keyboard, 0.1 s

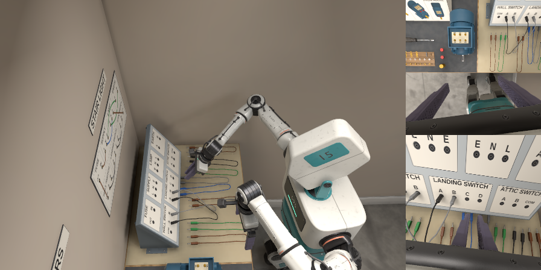R -112 1489 996, -52 85 0, 0 0 100, 20. L 121 1198 563, 0 100 0, -17 0 99, 128. Base. Camera 2427, -2 76 65, 100 2 0

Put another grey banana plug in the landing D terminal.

R> d1 f16 w9 j2
